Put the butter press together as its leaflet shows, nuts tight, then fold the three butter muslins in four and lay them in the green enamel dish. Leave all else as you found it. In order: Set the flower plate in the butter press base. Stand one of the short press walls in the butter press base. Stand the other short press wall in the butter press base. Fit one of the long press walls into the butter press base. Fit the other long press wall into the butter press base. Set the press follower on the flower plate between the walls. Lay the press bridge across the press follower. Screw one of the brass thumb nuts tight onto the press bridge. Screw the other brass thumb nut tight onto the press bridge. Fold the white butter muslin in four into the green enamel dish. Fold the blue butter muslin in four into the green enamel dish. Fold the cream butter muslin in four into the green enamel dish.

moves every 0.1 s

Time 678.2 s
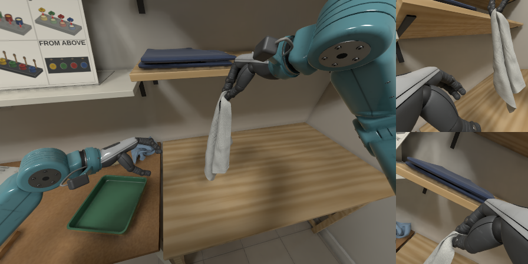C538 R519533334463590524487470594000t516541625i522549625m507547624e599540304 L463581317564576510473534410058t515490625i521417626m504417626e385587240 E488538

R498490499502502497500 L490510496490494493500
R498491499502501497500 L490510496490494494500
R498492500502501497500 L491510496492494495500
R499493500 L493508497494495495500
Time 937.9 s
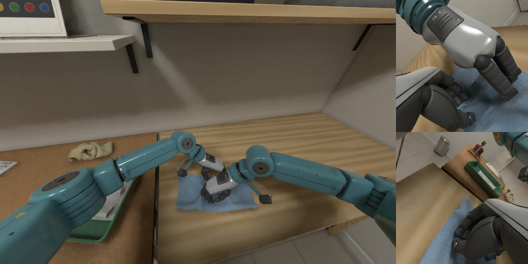C538 R515619306497600500400497498008t516537622i521558623m504562624e607575285 L514619326502600500400502498023t515472624i521434625m504434625e435567283 E488538

R501487500500501499500i500508502 L500487500
R502483501500503499500 L499483500500499500500
R504481502500504500500 L496481499500497500500
R508481503500505500500 L493482499500495500500
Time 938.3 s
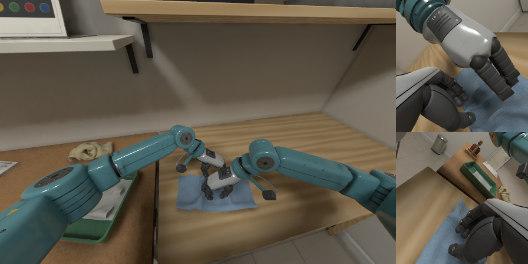C538 R516612306498600500400498501023t515528625i521566625m504566625e608572286 L513612326502600500400502496023t515472624i521434625m504434625e432565284 E488538

R511485505500505500500 L491485499500494500500
R512491506500506500500 L489491498500493500500
R513496506500506500500 L489496498500493500500
R514499507500506500500 L488499497500493500500
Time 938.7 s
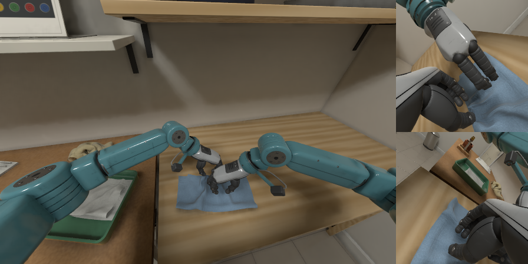C538 R521608309498600500400498510023t515528625i521566625m504566625e612568284 L509608325502600501401502486023t515472624i521434625m504434625e426563283 E488538

R515499508500506500500 L487499497500493500500
R516499509500507500500 L486499497499492500500e483496496
R517500509500507500500 L486500497499492500500
R517500509500507500500 L487500497500493500500
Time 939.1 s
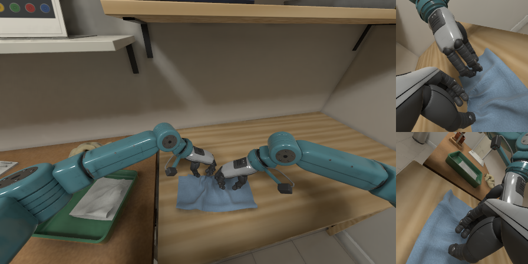C538 R527608312498600500402498519023t515528625i521566625m504566625e617565280 L503607324502600500403502475023t515472624i521434625m504434625e419562281 E488538

R516500508500506500500 L487501497500493500500
R515500508500506500500 L486500497500492500500
R514502507500506500500 L487502497500492500500
R513505507500507500500 L488505496500493500500
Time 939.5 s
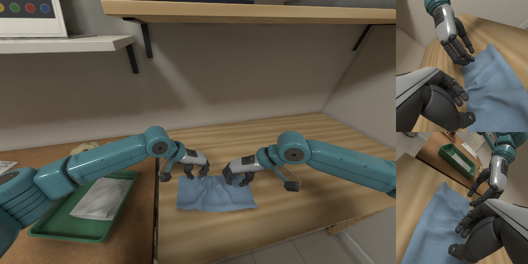C538 R534608316498600500404498528023t515528625i521566625m504566625e621562276 L498608323502600501407502464023t515472624i521434625m504434625e412562279 E488538

R513508507500507499500 L489507496500493500500
R510508506501505500500 L490508497500494500500
R508508504500504500500 L492508497500495500500
R506506503500503500500 L494507498
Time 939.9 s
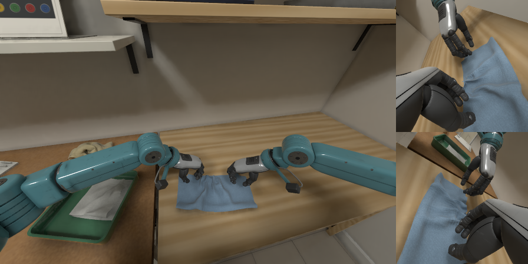C538 R538611318498600501407498536023t515528625i521566625m504566625e623560273 L493611321502600501410503456023t515472624i521434625m504434625e408564276 E488538

R504504502500502500500 L496504499500498500500
R502502501 L498502500
hold
hold
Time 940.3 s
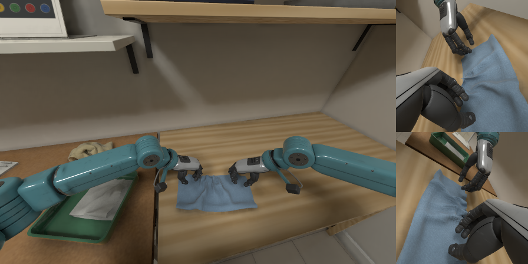C538 R540612319498600501407498538023t515528625i521566625m504566625e624560272 L492612321502600501411503454023t515472624i521434625m504434625e407565275 E488538

R500500503t500503500i500499500 L501501502m500501500
R499501507t500506500i500495500m500496500 L501501505t500496500i500505500m500505500
R498503510t500506500 L502503508i500509500
R498504512t500506500i500495500m500496500 L503504509t500496500i500504500m500505500
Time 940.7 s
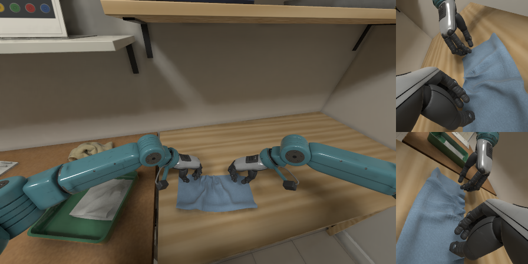C538 R539613322498600501407498538014t515533625i521561625m504563625e622561274 L493613324502600501411502454015t515469624i521440625m504438625e408565276 E488538

R499505511i500495500m500496500 L503505508t500496500i500504500m500505500
R499506509m500496500 L502506507500499500500t500496500i500502500
R499507506i500499500m500498501 L501507505t500496500i500503500
R500508504t500506498i500497499m500499500 L501508503t500494498i500504499m500502499
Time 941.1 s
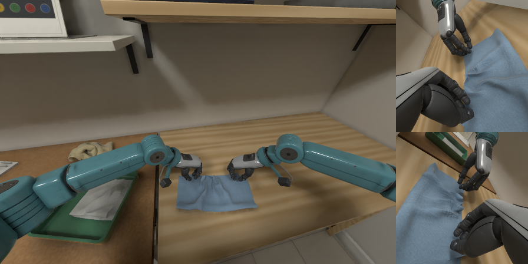C538 R539616325498600501407498538007t515536625i521558625m504559626e620564275 L494616326502600501412502453007t515464624i521443625m504443625e410566277 E488538

R500509502t500501500i500499500m500498500 L501508501t500499500i500501500m500501500
R500510500 L500509500t500495498i500503499m500502499
R500509499 L500508500t501489496i499507497m500504498
R500507500t500499500 L500507500t500501501i500499501m500499501
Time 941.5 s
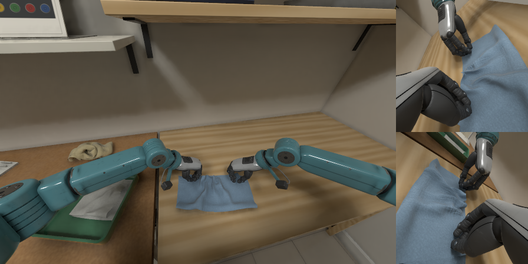C538 R539620326498600501407498538005t515537625i521557625m504557625e620565275 L494619326502600501412502453000t516458622i521447624m504446624e411568276 E488538

Lt500501500i500499500m500500501
Lt500503501i500499500m500499501
Lt500503501i500498500m500499500
Li500498501
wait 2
R500501500
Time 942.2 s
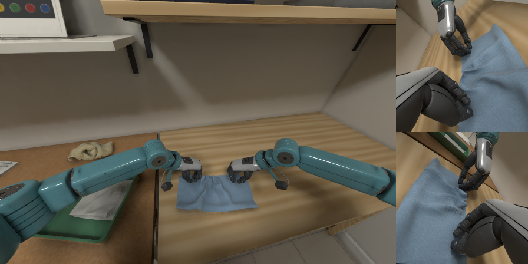C538 R539620326498600501407498538005t515537624i521557625m504557625e620566275 L494620326502600501412502453005t515463624i521443625m504443625e411569276 E488538

L500501500
R500501500
R500502500
hold
R500501500 L500501500
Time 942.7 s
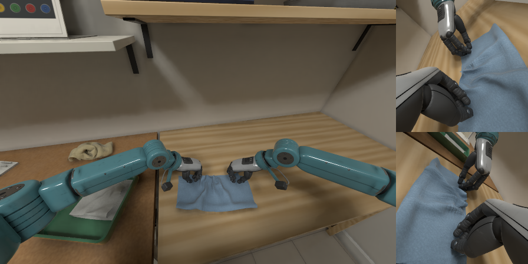C538 R539620326498600501407498538005t515537624i521557625m504557625e620566275 L494620326502600501412502453005t515463624i521443625m504443625e411569276 E488538

Rt500499500
hold
R501501500 L499501500
L498501500
R503501500 L496501500
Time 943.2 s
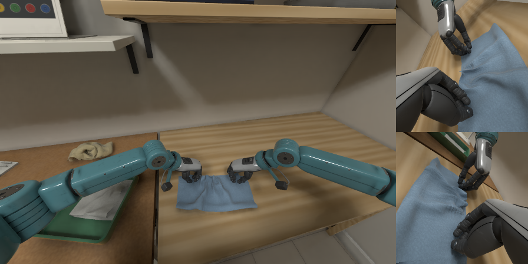C538 R539620326498600501407498538005t515537624i521557625m504557625e620566275 L494620326502600501412503453004t515462624i521443625m504443625e411569276 E488538

R504501500 L494501500t500501501
R505501500t499499501 L493501500
R505501500 L492501500t499502501
R506501500t499498501 L492501501
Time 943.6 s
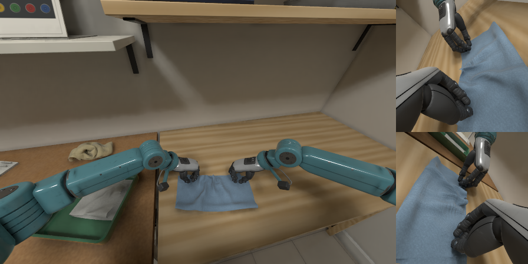C538 R541620326498600501407498538004t515538624i521557625m504557625e621565274 L491620326502600501412503453003t516461624i521443625m504443625e409569275 E488538

R506501500 L492501501t499504500
R506502500t499497501 L492501500
R506501500t499496501 L492501500
R506501500 L492501500t499503501
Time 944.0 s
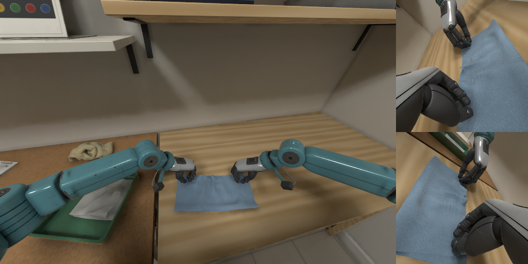C538 R543620326498600501407498538003t515539624i521557625m504557625e622563273 L488620326502600501412503453005t515463624i521443625m504443625e407569274 E488538

R505502500t499495501 L492501500
R505502500 L492501500
R506501500 L492501501
R505502500t499495500 L493501501
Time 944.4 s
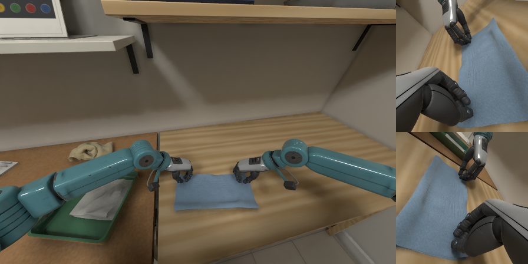C538 R545620326498600501407498538004t515538624i521557625m504557625e623562272 L484620326502600501412503453005t515463624i521443625m504443625e404568272 E488538

R504502500 L495501500
hold
Rt499495501
R501501500
Rt501500500i500498499m500499499
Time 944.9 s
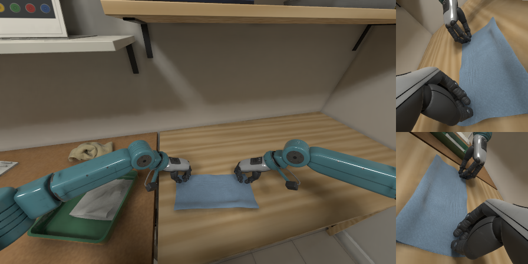C538 R546620326498600501407497538006t515536624i521557625m504557625e623562272 L483620326502600501412503453004t515463624i521443625m504443625e404568272 E488538

Rt501505499i500495498m500498499
Rt501509497i500493497m500497498 Lt499504501
Rt501510497i499493498m500497499
hold
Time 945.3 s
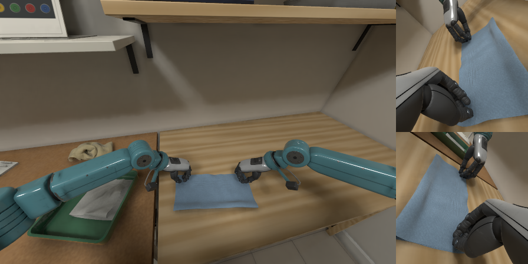C538 R546621326498600501407498538000t516542622i521552624m505554624e623562272 L483620326502600501412502453005t515464625i521443625m504443625e404568272 E488538

Rt501505498i500496499
Rt501504499m500499500
R499499500t501502499i500498499 L499500500
R499496500t500500501i500499500m500501501 L500497500
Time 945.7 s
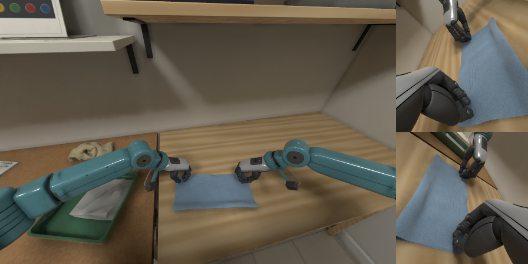C538 R546620325498600501407498538000t515542622i521552624m505553624e623562272 L483620326502600501412502453006t515465625i521443625m504443625e403568272 E488538

R500493500t500499501i499500500 L500494500
R500492500t500495502i500505501m500504501 L500492501t500499500
R500493501 L500492501
R500496501 Lt501497499
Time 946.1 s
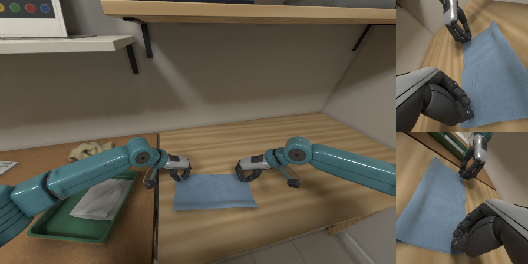C538 R546617326498600501407498538004t515538624i521556625m505557625e624561272 L483617326502600501412502453006t515465625i521443625m504443625e403567272 E488538

hold
hold
R499498499500499500500t500495500i500504500m500505500 L502498500500501500500t500504500i500495500m500495500
R497496498t500490500i500510500m500510500 L504496500500502500500t500510500i500490500m500490500
R496493497500498500500t500485500i500515500m500514500 L507493500500503500500t500515500i500485500m500487500
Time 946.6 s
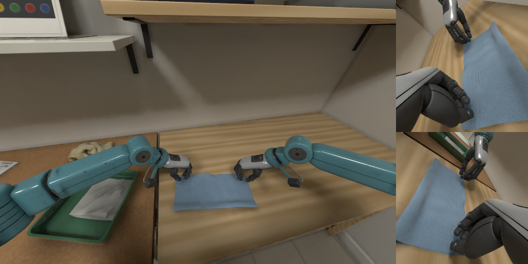C538 R546616325498600501407498537014t515533625i521561625m504561625e624560272 L484616326502600501411502454013t515467624i521439625m504439625e404567273 E488538

R494492495500497500500t500483500i500517500m500515500 L509492500500504500500t500518500i500483500m500486500
R492491494500495500500t500482500i500518500m500516501 L511491500500505500500t500519500i500482500m500484500
R490492493500495500500t500486500m500514501 L512491501500506500500t500514500i500487500m500485500
R488494492500495500500m500509500 L514494501500506500500
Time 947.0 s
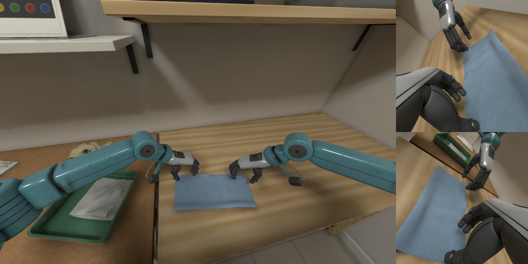C538 R542613323498600501405498531054t515513625i521582625m504581626e623560273 L488613327502600501408502461054t515488624i521418625m504420625e407565275 E488538

R487498491500494500500 L515498500500506500500
R486500490500494500500 L515500500500506500500m500499500
R486500490500494500500 L514500501500506500500
R484500490499494500500 L514499501500507500500
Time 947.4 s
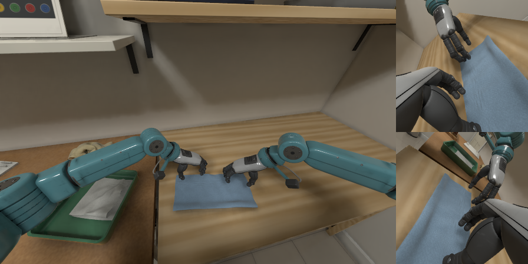C538 R537612319498600501403498523061t515509625i521584625m504585625e621563275 L494612327502600501405502469060t515491624i521416625m504415625e413565278 E488538

R483500490500494500500 L514500501500507500500
R483500490500494500500 L514500501500506500500
R483500490500494501500 L515500501500506500500
R483500490500494500500 L515500501500506500500
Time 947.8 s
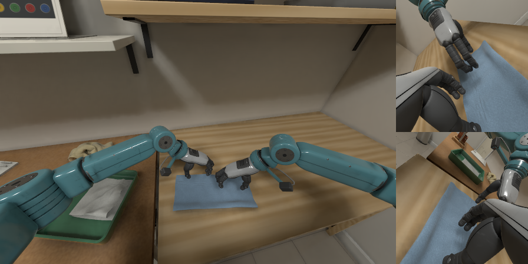C538 R529612314498600501401498514061t515509625i521584625m504585625e617567279 L500612327502600500402502479060t515491624i521416625m504415625e419565280 E488538

R483500490500494500500 L515500501500506500500
R483500491500494500500 L515500501500506500500
R482501492500495500500 L516501501500506500500
R480503493500495500500 L518503501500506500500
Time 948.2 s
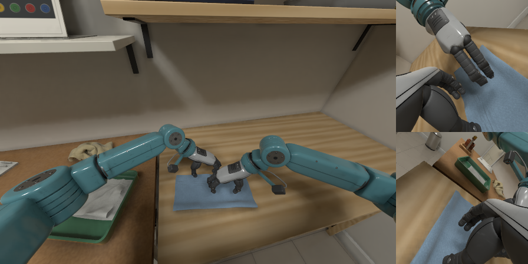C538 R522612311498600501400498506061t515509625i521584625m504585625e612571283 L507612328502600500401502488060t515491624i521416625m504415625e427565282 E488538

R480505492500495500500 L519505501500506500500
R484507494500495500500 L516507501500506500500
R489508496500495500500 L511508501500505499500
R494509498 L505509501
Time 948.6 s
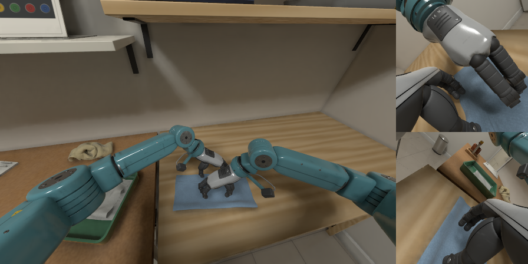C538 R515615308498600500400498498061t515509625i521584625m504585625e606575286 L514615328503600499400503497060t515491624i521416625m504415625e435566283 E488538

R498509499 L501509500501501500500e502501500
R500508500 L501508500e501498501
R500507500 L500507500e500498501
R500504500
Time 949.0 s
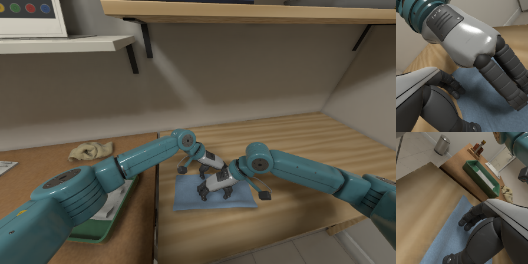C538 R515618308498600500400498498061t515509625i521584625m504585625e606576285 L514618328503600500400503498060t515491624i521416625m504415625e436566283 E488538

L499502500
R500500500 L500500500
hold
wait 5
R499501500 L500502500
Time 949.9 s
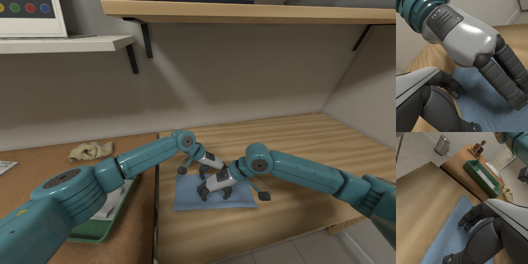C538 R515619308498600500400498498061t515509625i521584625m504585625e606576285 L514619328503600500400503497060t515491624i521416625m504415625e436566283 E488538

R499504500499500501500 L500504499
R500506499 L500506498
R501507499 L500506498
R501506499
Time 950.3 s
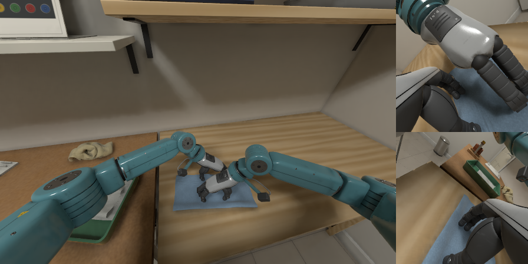C538 R514620308497600500400497498061t515509625i521584625m504585625e606577285 L514620328503600500400503497061t514491624i521416625m504415625e436567283 E488538

L500503499
R501505500 L500503500499500500500
R501504500 Lt502499500
Lt503499500
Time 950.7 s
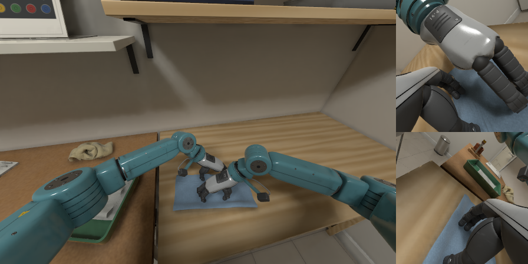C538 R514620308498600500400498498060t514509624i521584625m504585625e606577285 L514620328502600500400502498061t514491624i521416625m504415625e436567283 E488538

R501503500t501500500
hold
Rt502500500
Lt503498501
Lt504498501
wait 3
Rt502501500
hold
hold
R500503499i500499500 Lt503499500i500501500
Rt500507500i500494500m500494500 Lt501495500i500506500m500506500
Rt500512500i500488500m500488500 Lt501489500i500512500m500512500
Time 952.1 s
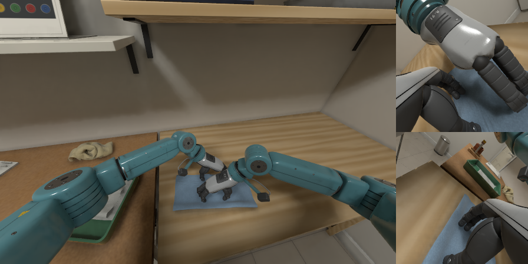C538 R514620308498600500400498497059t515509624i521582625m504584625e606577285 L514620328502600500400502498059t515491625i521418625m504417625e436567283 E488538

Rt500513500i500488500m500488500 Li500512500m500512500
Rt501512500i500495500m500490500 Lt501489500i500506500m500510500
Rt501509500i500495500m500495500 Lt500489500i500505500m500505500
Rt501503500m500497500 L500503500t501495499i500504500m500501500
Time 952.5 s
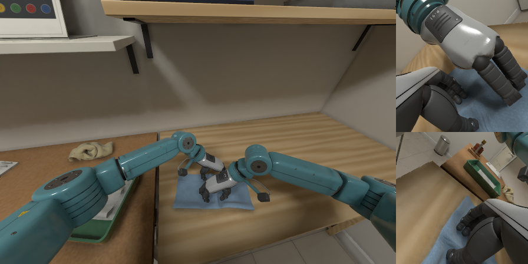C538 R514620308498600500400498498036t515521624i521572625m504570625e606577285 L514620328502600500400502497038t515482625i521429625m504430625e436567283 E488538

Rt500503500 Lt502483496i500513497m500505498
Rt501505499i500497499m500498499 Lt503473492i500520494m500510497
Rt501517496i500490497m500494498 Lt503474492i499518494m500511497
Rt502527492i499484495m500491497 Lt501486496i499510498m500508499
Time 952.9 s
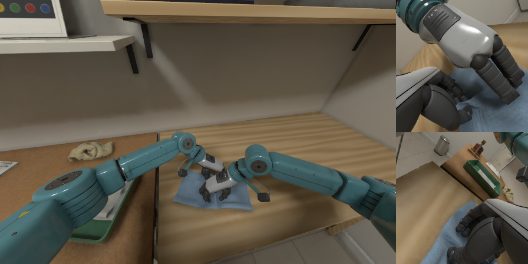C538 R514620307498600500400498498026t515526623i521566624m504567624e606577285 L514621327502600500400502497003t517460620i521446621m504439622e436567283 E488538

Rt502521494 L500501500t500498501i500502501m500503501
R500502500t501508498i500495499m500495500 L500502500t500502501i500501501
Rt500498502i500500501m500498501 Lt500503502i500501501m500501501
R500502500t500495503i500502502 L499503501t499505502i500500501m500501501
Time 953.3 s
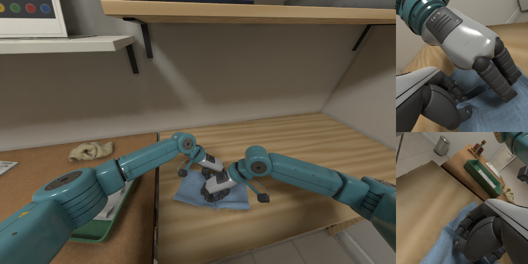C538 R514621307497600500400497498002t516541620i521556622m504560623e606577285 L514621327503600500400503497003t516462621i520445623m504441624e436568283 E488538

R500503500t500494503i500502502m500500501 Lt499505502i500499501
R501504500t499494502
Rt499494502m500500501 L499504500t499504502
R501504500t499493502i501503501 Lt499504502i501499501m500500501
Rm500500501 Lt499505501i501498501
R501503500t499493502i500503501 Li500499501
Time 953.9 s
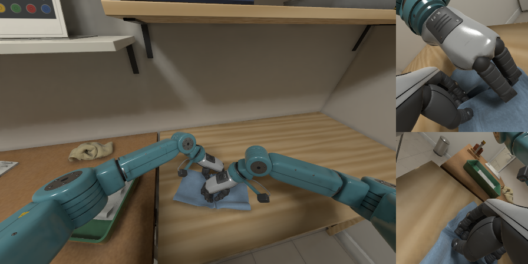C538 R514621308497600500400497498005t516538622i521557624m504559624e606577285 L514621328503600500400503497007t516465623i521444624m504442625e436568283 E488538

Rt499493502m500501501
Ri500503501 L499504500m500500501
L499503501
Rt500494502 Lt500502501
Ri500502501 Lt500502501
L499504500
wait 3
R501502501 L499502501
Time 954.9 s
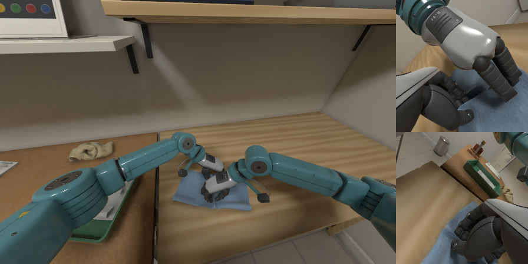C538 R514621307497600500400497498008t516536623i521559624m504559624e606577285 L514621327503600500400503497009t515467623i521444625m504443625e436568283 E488538

R501500501 L499500501
R501499500 L499499500
R501498500 L499497500
R500498500
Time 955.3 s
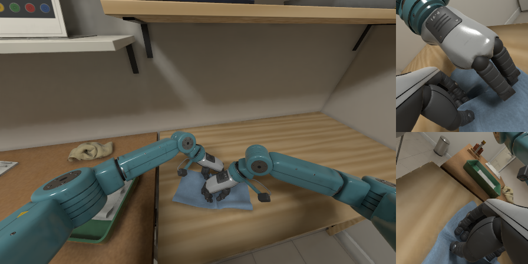C538 R514620307497600499400497498013t516532624i521560625m504560625e606577285 L514620327502600500400502497011t515469624i521444625m504442625e436567283 E488538

Rt500495500i500507500m500507500 Li500494501m500495500
Rt500493500i500508500m500509500 Lt500505501i500488501m500490500
Lt500506501i500489500m500490500
Lm500493500
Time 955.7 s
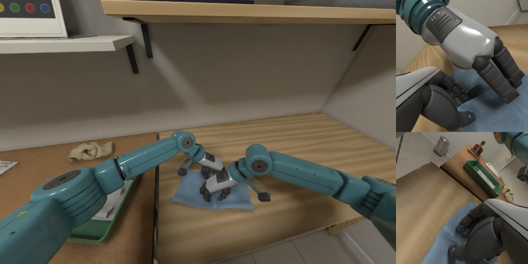C538 R514620307497600499400497498027t515526624i521568625m504568625e606577285 L514620327502600500400502497023t515472625i521434626m504434625e435567283 E488538

R500500500 L500500500t500503500
Ri500501500m500501500 Lt500499500i500501500m500501500
Rt500494500i500507500m500506500 Lt500503500i500497500m500498500
Rt500491500i500509500m500509500
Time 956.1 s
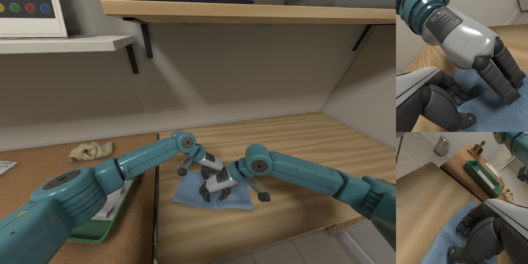C538 R514620307497600499400497498032t515524624i521570625m504570625e606577285 L514620327502600500400502497028t515474625i521432625m504432625e436567283 E488538

Lm500497500
hold
hold
hold
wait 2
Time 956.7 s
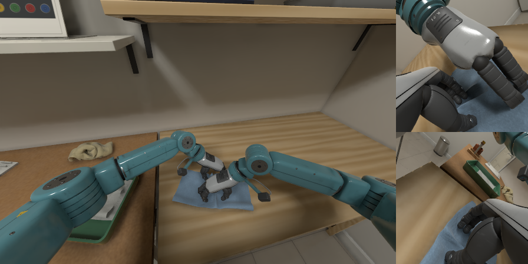C538 R514620307497600499400497498047t515516624i521577625m504578625e606577285 L514620327502600500400502497033t515477625i521429625m504429625e435567283 E488538

R499500500500501500500 L500500500500501500500
R498499500500504500500 L501500499500504500500
R497499499500506499500 L502499499500506500500e506494503
R497499499500507499500 L502498499500508501500
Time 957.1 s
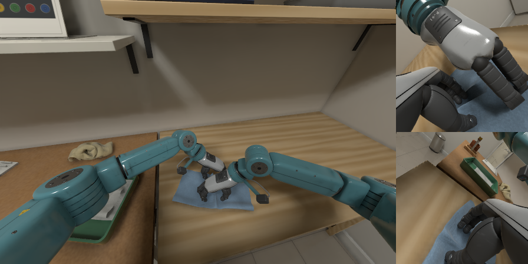C538 R513619307498600500400498504047t515516624i521577625m504578625e606577285 L514619327502600500400502504033t515477625i521429625m504429625e437566283 E488538

R496499500500508499500 L501498499500508501500
R496498500500509499500 L502499498500509501500
R496498500501508499500 L502499499501508501500
R497499500501507500500 L502499500500506500500
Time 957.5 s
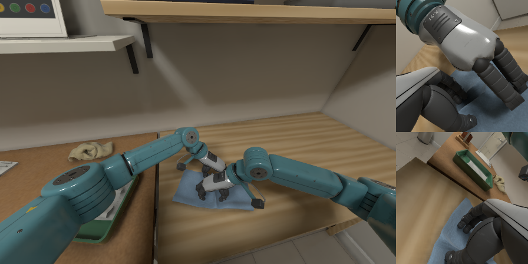C538 R512619307499600500401499516047t515516624i521577625m504578625e605578285 L515619327501600500401501516033t515477625i521429625m504429625e441565284 E488538

R498499500500504500500 L501499499500504500500
hold
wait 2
Rt500499500i500501500m500501500 Lt500499500i500501500m500501500
R501501500500501500500t500495500i500505500m500505500 L501501502t500505500i500495500m500495500
